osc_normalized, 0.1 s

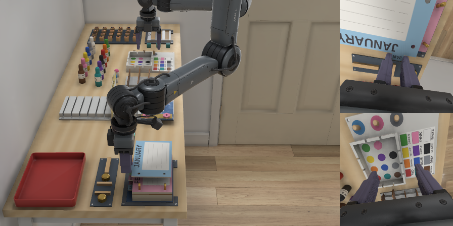R 289 -306 91, 0 4 -100, -100 0 0, 75. L 311 477 74, 0 0 -100, -1 100 0, 21. Base. Camera 184 1458 872, 1 -84 -54, -100 -1 1

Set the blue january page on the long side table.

[0.000, 0.000, 0.000, 0.000, 0.000, 0.000, -0.60, 0.016, -0.147, 0.000, 0.000, 0.000, 0.000, 1.00, 0.000, 0.000, 0.000]
